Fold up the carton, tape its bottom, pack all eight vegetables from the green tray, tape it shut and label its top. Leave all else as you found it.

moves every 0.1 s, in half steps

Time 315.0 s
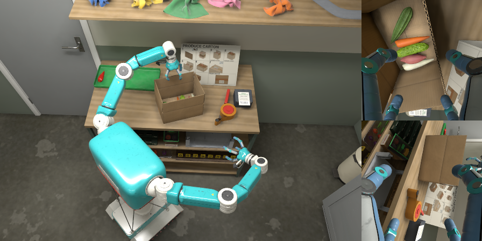C557 R572868437436537567533434568111t500438623i562500623m500562623r438500624e555837352 L485838557511599499434508574091t500552623i553500623m500448623r448500623e414802529

L394492563513544512500
L392492562515546512500e428490518
L395494561515546512500
L397502561513546512500
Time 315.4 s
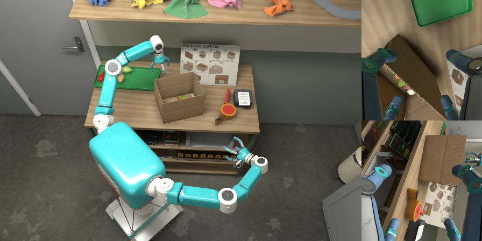C557 R572868437436537567533434568111t500438623i562500623m500562623r438500624e555836352 L462837571504600507462495593091t500552623i553500623m500448623r448500623e398801533

L397512561513546512500
L401530559515546512500
L405546556515546512500
L410558552513544512500
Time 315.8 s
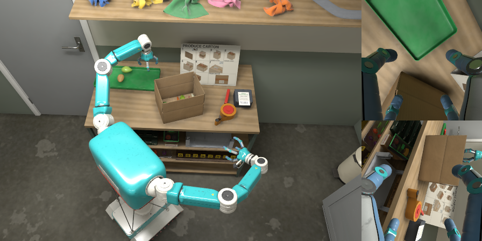C557 R572868437436537567533434568111t500438623i562500623m500562623r438500624e555836352 L441844584499599516497484599091t500552623i553500623m500448623r448500623e382805537

L412566552513544512500
L412568550515546512500
L412566550515546512500
L412566550513544512500e434528493
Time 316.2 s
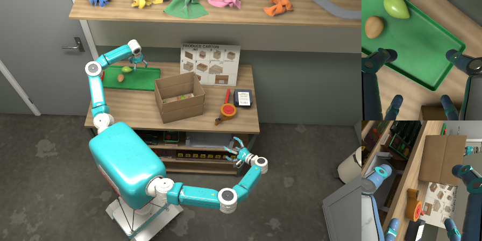C557 R572868437436537567533434568111t500438623i562500623m500562623r438500624e555836352 L422859596498596526532476592091t500552623i553500623m500448623r448500623e366813538

L412568550513544512500e441526491
L414568551513546510500
L412570550513546512500
L410568552515546512500
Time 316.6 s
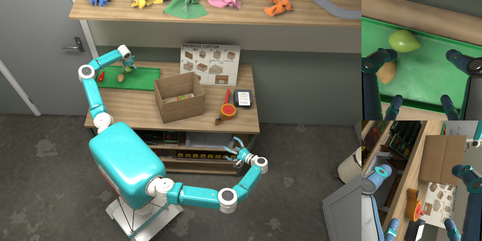C557 R572868437436537567533434568111t500438623i562500623m500562623r438500624e555836352 L403874608501594535562472573091t500552623i553500623m500448623r448500623e354819536

L416562547513542510500
L446536528509526507500
L481510510
hold
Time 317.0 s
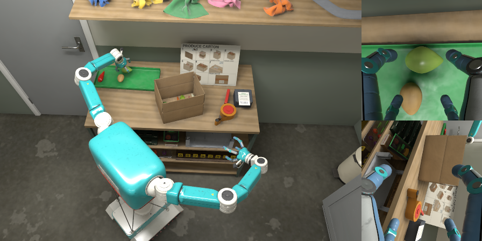C557 R572868437436537567533434568111t500438623i562500623m500562623r438500624e555836352 L392883615504591541577471557091t500552623i553500623m500448623r448500623e348822535

hold
L501526510
L502550520
L500540516
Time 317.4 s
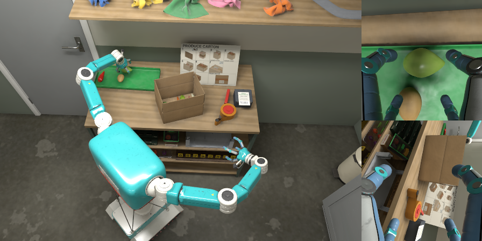C557 R572868437436537567533434568111t500438623i562500623m500562623r438500624e555836352 L392889617504591541577471557091t500552623i553500623m500448623r448500623e351823536

L500512504
hold
hold
L501522510t500496500i495500500m500504500r504500500
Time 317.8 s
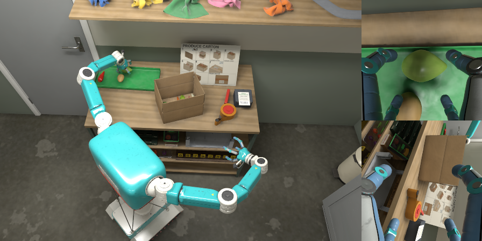C557 R572868437436537567533434568111t500438623i562500623m500562623r438500624e555836352 L392891617504591541577471557091t500552623i553500623m500448623r448500623e352824537

L502544520i494500500m500505500r505500500
L501548522t500496500i494500500m500505500r505500500
L500538518i494500500m500505500r505500500e528512515
L499520508t500498500i494500500m500505500r505500500
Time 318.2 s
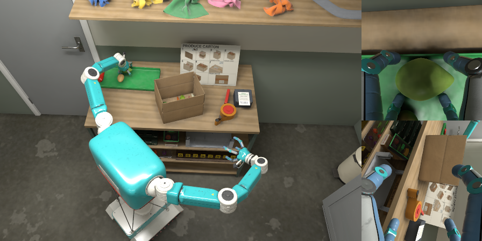C557 R572868437436537567533434568111t500438623i562500623m500562623r438500624e555836352 L393901622503591540577472558082t500548623i546500623m500453623r453500623e358827540

Li495500500m500505500r505500500
Lt500497500i495500500m500505500r505500500
Lt500495500i495500500m500505500r505500500
L498500500t500495500i495500500m500505500r505500500
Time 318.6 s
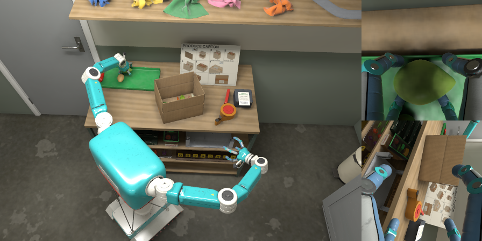C557 R572868437436537567533434568111t500438623i562500623m500562623r438500624e555836352 L393901622504591541577471557073t500545623i541500623m500458623r458500623e358827541

Lt500495500i495500500m500505500r505500500
Lt500495500i495500500m500505500r505500500
Lt500495500i496500500m500505500r505500500
Lt500495500i501500500m500505500r505500500
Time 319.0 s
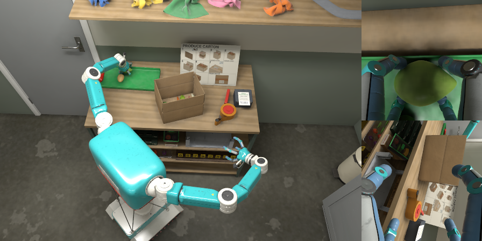C557 R572868437436537567533434568111t500438623i562500623m500562623r438500624e555836352 L393902622504591541577471557062t500539623i536500623m500464623r464500623e358827541

Lt500495500m500505500r505500500
Lt500495500m500500499r505500500
Lt500499500m500499500r505500500
Lr505500500
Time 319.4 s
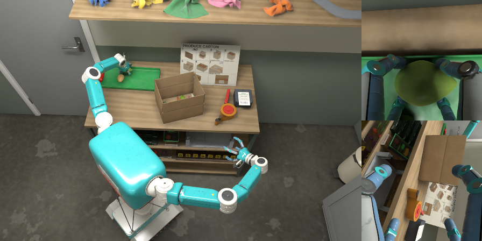C557 R572868437436537567533434568111t500438623i562500623m500562623r438500624e555836352 L393902622504591541577471557058t500535623i538500623m500464623r469500623e358827541

L498496500t500496499i495500500m500507499r504500499
Lt500489497i487500497m500514496r511500496
Lt500484495i480500494m500521493r518500493
L503472490500498500500i480500494m500520493r518500493
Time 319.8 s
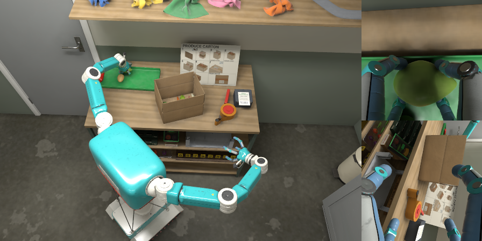C557 R572868437436537567533434568111t500438623i562500623m500562623r438500624e555836352 L393901622503591541577472558052t500533623i535500622m500467622r472500622e358827541

L506436479498498500500
L520412462496496498500m500519494
L538410446492494497500
L554414434488494499500
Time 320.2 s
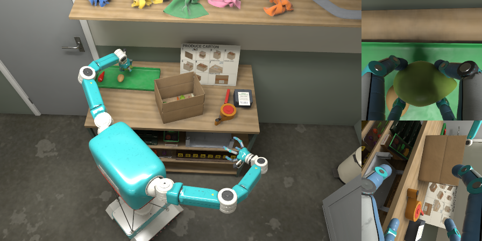C557 R572868437436537567533434568111t500438623i562500623m500562623r438500624e555836352 L399884613503593537574473561051t500533623i535500622m500468622r472500622e354822537

L562418429486492498500
L567418425486490498500
L569418425486492498500e522468499
L569418423486492498500
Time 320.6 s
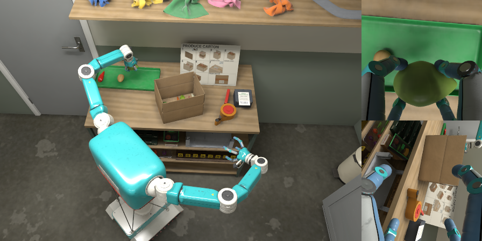C557 R572868437436537567533434568111t500438623i562500623m500562623r438500624e555836352 L413867597502596528570478568051t500533623i535500622m500468622r472500622e355817536

L569418423486490498500
L567420425486490498500
L567420425486492498500
L569422421486492498500
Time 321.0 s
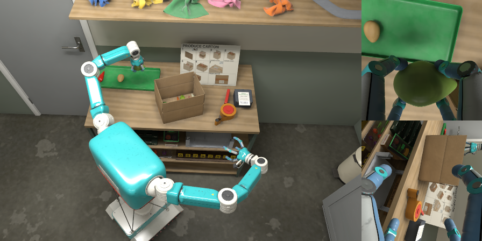C557 R572868437436537567533434568111t500438623i562500623m500562623r438500624e555836352 L428850581501598519565485575051t500533623i535500622m500468622r472500622e363810536

L572428420486492498500e555460494
L574446416486492498500i482501495r516501494e555462492
L578462412486492498500i482501495r516501494e557470494
L581478409486492498500i482501495r516502494e559476495
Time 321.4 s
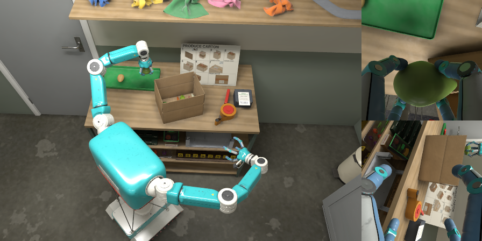C557 R572868437436537567533434568111t500438623i562500623m500562623r438500624e555836352 L444840562501600509560492580051t500533623i535500622m500468622r472500622e375802535

L583490407486492498500i482502495r516502494e561478493
L583494405486490498500i481502495r516502494e563480491
L583494407486490498500i481502495r516502494e568482488
L583494407486492498500i482502495r516502494e570484484
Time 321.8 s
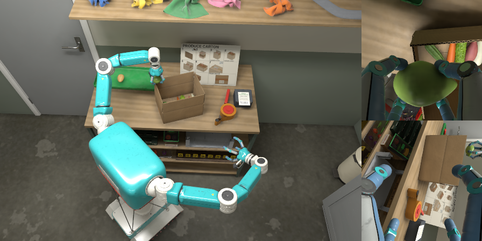C557 R572868437436537567533434568111t500438623i562500623m500562623r438500624e555836352 L462840542501600499554500584051t500533623i535500622m500468622r472500622e389798532

L583496407486492498500i481502494r516502494
L576506414488492497500i481502494r516502494
L563526427490494497500i481502494r516502494
L542556450494496499500i481502494r516502494
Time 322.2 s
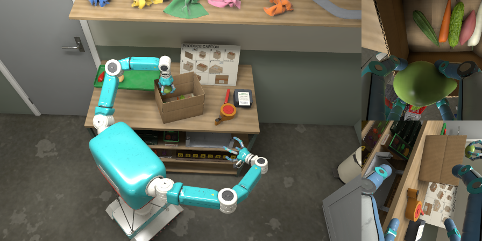C557 R572868437436537567533434568111t500438623i562500623m500562623r438500624e555836352 L478844524502600491549506587051t500533623i535500622m500468622r472500622e403796529

L521590476496498500500i482502495r516502495
L507610493i481502495r516502495e506532521
L498614500i481503494r516503494
L498612500i481503495r516503494
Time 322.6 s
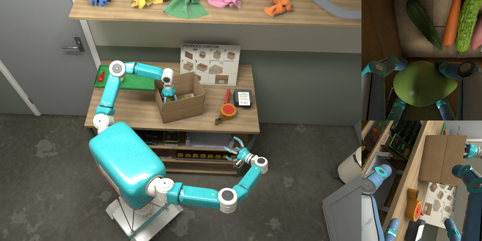C557 R572868437436537567533434568111t500438623i562500623m500562623r438500624e555836352 L479868522502599490549508587051t500533623i535500622m500468622r472500622e406803533

L498610500i481503495r516503494
L498600500i481503494r516503494
L498584500i481503494m500518495r516503494
L498568498i481503494r516503494
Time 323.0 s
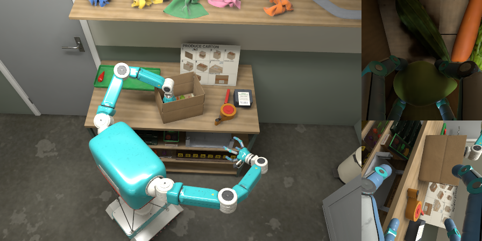C557 R572868437436537567533434568111t500438623i562500623m500562623r438500624e555836352 L479889522503599489549508587052t500533623i535500622m500468622r472500622e409812537

L498554498i481503494r516503494
L498532500i481503494m500518494r516503494
L498510500i481503494r516503494e506498497
Li481503494r516503494e504494496
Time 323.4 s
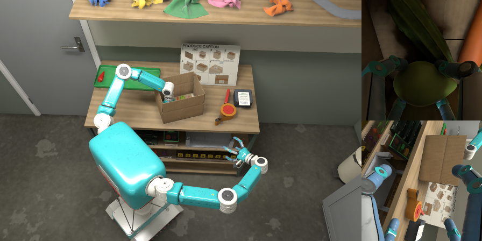C557 R572868437436537567533434568111t500438623i562500623m500562623r438500624e555836352 L479895522503599490549508587051t500532622i535500622m500468623r472500622e411815537

Li481503494r516503494
Li481503494r516503494
Li481503494r516503494
L500502498i481503494r516504494
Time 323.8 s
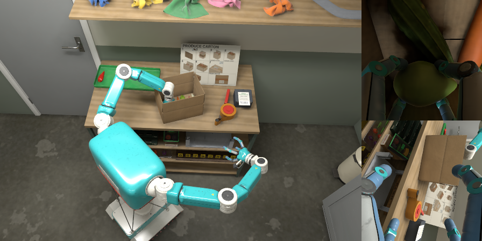C557 R572868437436537567533434568111t500438623i562500623m500562623r438500624e555836352 L479895522503599490549508587051t500532622i535500622m500468623r472500622e411815537

L500514500i481504494r516504494
L498522500i481504494r516504494
L496522500500498502500i481503494r516504494
Lm500520494r517500494
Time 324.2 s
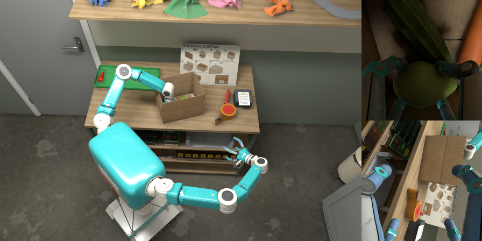C557 R572868437436537567533434568111t500438623i562500623m500562623r438500624e555836352 L480896522504600492548505587051t500532621i535500622m500467623r472500622e411815537

hold
hold
Lt500492498i488500497m500513496r511500496
Lt500498499i497500499m500503499r503500499
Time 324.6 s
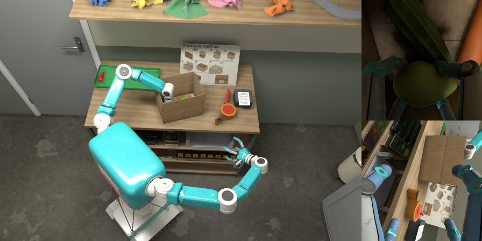C557 R572868437436537567533434568111t500438623i562500623m500562623r438500624e555836352 L480896522505600492548505587051t500532621i535500622m500467623r472500622e411815537

L494516499t500501500i501500500m500499500r499500500
L494512499t500503501i502500500m500498500r498500500
L494502499t500504502i503500500m500498500r497500500
L496490500t500507502i505500500m500495499r493500500
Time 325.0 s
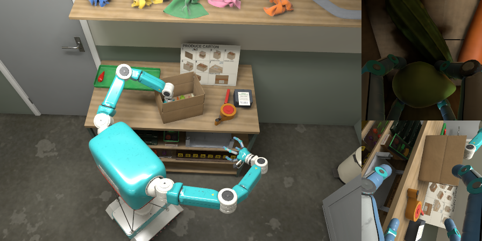C557 R572868437436537567533434568111t500438623i562500623m500562623r438500624e555836352 L479896522503600491549506587057t500533621i538500623m500463623r469500622e411815537

L496466500t500519502i514500500m500486499r481500500
L498440500t500529501i520500500m500478499r476500501
L498418498t500519501i515500501m500483500
L498406498t500508500i508500500m500491500
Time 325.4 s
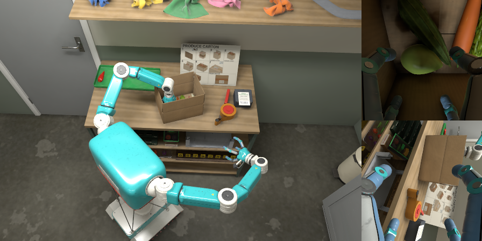C557 R572868437436537567533434568111t500438623i562500623m500562623r438500624e555836352 L479883522503599490548507587101t500558623i556500623m500444623r446500624e409811536

L498402498t500499500
L498402498
L498402498500502500500
L498402498
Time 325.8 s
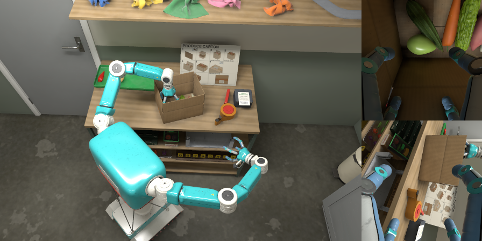C557 R572868437436537567533434568111t500438623i562500623m500562623r438500624e555836352 L479862522503599490549507587100t500557623i556500623m500444623r444500623e406803533

L498404500e497466477
L496406500e497466477
L485414506e490474485
L472426519500502500500e479482494
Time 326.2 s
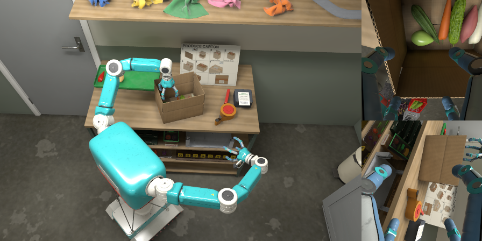C557 R572868437436537567533434568111t500438623i562500623m500562623r438500624e555836352 L477843524503600491549507587100t500557623i556500623m500444623r444500623e404797529

L445452544500506500500e455494507
L422474564502510500500
L407488574504510500500
L401492577504510500500
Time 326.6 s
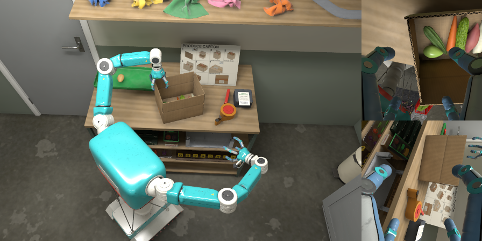C557 R572868437436537567533434568111t500438623i562500623m500562623r438500624e555836352 L463838536503600492554506584100t500557623i556500623m500444623r444500623e391797532

L401492577502512500500
L400492579502512500500
L400496579504510500500e433518503
L403502578504510502500
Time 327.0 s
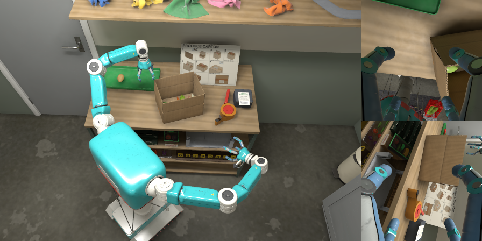C557 R572868437436537567533434568111t500438623i562500623m500562623r438500624e555836352 L440838555502600493562504579100t500557623i556500623m500444623r444500623e375802534

L407518572504512502500
L410538570504512500500
L414554569504512500500
L418564565504510500500
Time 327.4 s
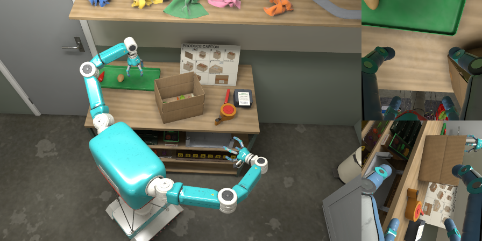C557 R572868437436537567533434568111t500438623i562500623m500562623r438500624e555836352 L421847571501600495568503573100t500557623i556500623m500444623r444500623e362809535

L420570563504510500500
L420574563504510500500
L420574563504510500500
L421574561504512500500e476518497
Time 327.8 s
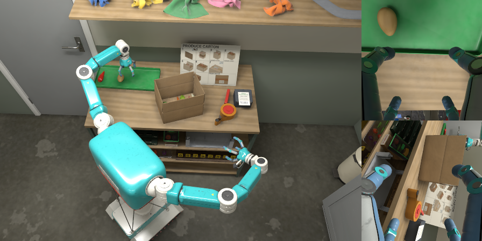C557 R572868437436537567533434568111t500438623i562500623m500562623r438500624e555837352 L404864585500600497574502567100t500557623i556500623m500444623r444500623e354816535

L421574561504512500500
L423572562504510500500
L421574561504510500500
L427568558504510500500
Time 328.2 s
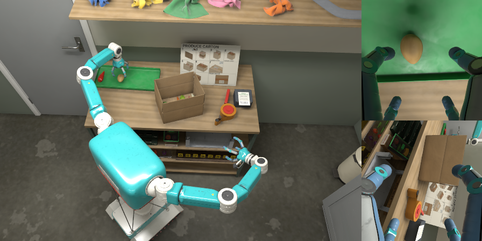C557 R572868437436537567533434568111t500438623i562500623m500562623r438500624e555836352 L387880599500600499579500561100t500557623i556500623m500444623r444500623e352821536

L454540535504508500500
L485510512
L498496500
hold
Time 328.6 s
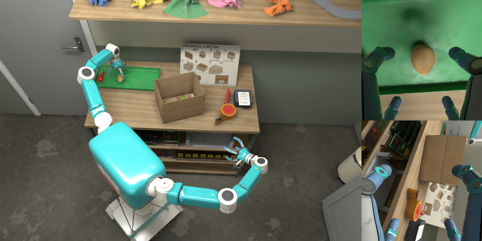C557 R572868437436537567533434568111t500438623i562500623m500562623r438500624e555836352 L383884602500600500581500559100t500557623i556500623m500444623r444500623e352822537

L500502498500498500500t500494500i496500500m500505500r504500500
L502528500500490500500t500493500i495500500
L502556500500482500500i495500500m500505500r504500500
L500568500500486500500i495500500m500505500r505500500
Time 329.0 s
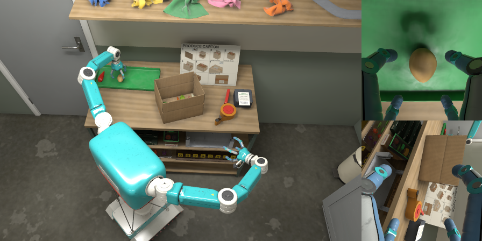C557 R572868437436537567533434568111t500438623i562500623m500562623r438500624e555836352 L384890602500600500576500565090t500551623i552500623m500448623r447500623e353824537

L500564500500492500500i495500500m500505500
L500552500i495500500m500505500r505500500
L500540500t500498500i495500500m500505500r505500500
L500522498t500497500i495500500m500505500r505500500
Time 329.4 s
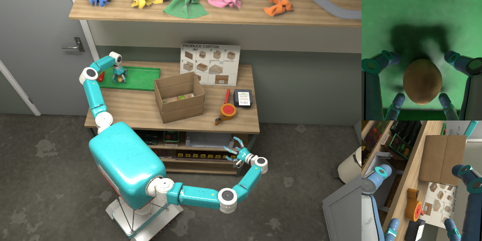C557 R572868437436537567533434568111t500438623i562500623m500562623r438500624e555836352 L384902602500600500574500567083t500550623i547500623m500453623r452500623e355827539

Lt500497500i495500500m500505500r505500500
Lt500496500i495500500m500505500r505500500
Lt500495500i495500500m500505500r505500500
Lt500495500i495500500m500505500r505500500
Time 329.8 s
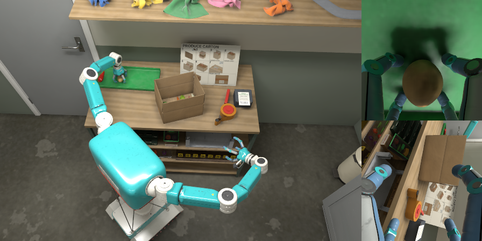C557 R572868437436537567533434568111t500438623i562500623m500562623r438500624e555836352 L384903602500600500574500567072t500544623i541500623m500459623r458500623e355827539

Lt500495500i495500500m500505500r505500500
Lt500495500i495500500m500505500r505500500
Lt500495500i495500500m500505500r505500500
Lt500495500i495500500m500505500r505500500
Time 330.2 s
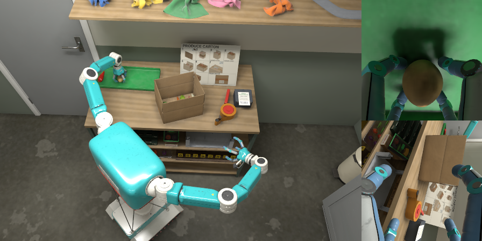C557 R572868437436537567533434568111t500438623i562500623m500562623r438500624e555836352 L384903602500600500574500567060t500538623i536500623m500465623r464500623e355827539

Lt500495500i495500500m500505500r505500500
Lt500496500i495500500m500505500r505500500
L498498500t500496500i495500500m500505500r506500500
Lt500496500i495500500m500505500r506500500
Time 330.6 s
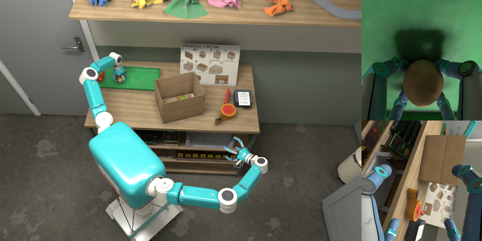C557 R572868437436537567533434568111t500438623i562500623m500562623r438500624e555836352 L384903602500600500574500567051t500533623i531500623m500469623r469500624e355827539

Lt500498500i500500499m500501500r503500500
Lt500496499i493500498m500507498r507500498
Lt500491497i485500495m500514495r513500495
Lt500486495i479500492m500521492r519500492
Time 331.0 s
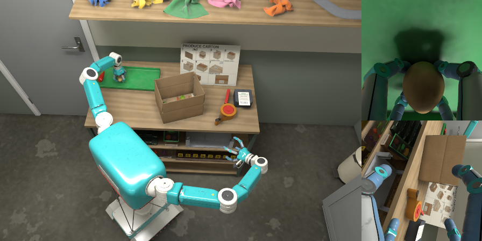C557 R572868437436537567533434568111t500438623i562500623m500562623r438500624e555836352 L384903602500600500574500567040t500530622i526500622m500476621r477500621e355827539

L500492498m500516494r515500494
L504464496500502500500t500490497i486500495m500513495r513500495
L509428491500504500500t500493499i491500498m500508498r509500498
L529408479500512500500t500496500i496500500m500505499r505500499
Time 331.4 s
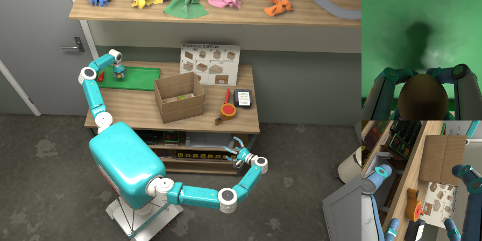C557 R572868437436537567533434568111t500438623i562500623m500562623r438500624e555836352 L386894601500600500576500565013t500517619i509500616m500490616r491500616e353825538

L550406465500522500500t500496500i497500500m500503500r503500500e495468487
L569410458500530500500t500497499i497500499m500503499
L576412452500532500500t500495498i494500498m500506498r504500499
L578412450498534500500t500494499i494500498m500507498r505500499
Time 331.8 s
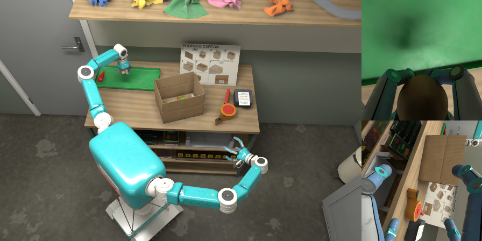C557 R572868437436537567533434568111t500438623i562500623m500562623r438500624e555836352 L401875592500600501588500547009t500514618i507500617m500492617r492500617e353819536

L580412451498534500500t500495499i494500498r506500498
L582412451500534500500t500496500i494500498m500508497r506500498
L580412449500534500500t500496499i493500497m500510495r507500497
L580412449498534500500r508500497
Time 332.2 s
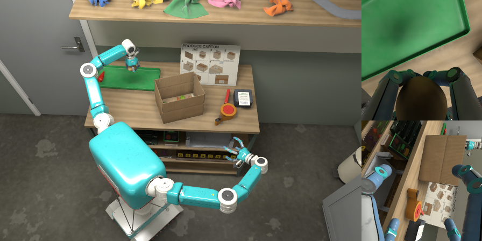C557 R572868437436537567533434568111t500438623i562500623m500562623r438500624e555836352 L418856581500600501597500523005t500511619i506500617m500493618r494500618e360814537

L580414449498534500500t500496498i492500496m500511494
L584426447500534500500i491500496r509499496e561462499
L591440444500534500500t500496499i491499495m500512494r509499495e565464495
L597458441500534500500i491499495r509499495e569472496
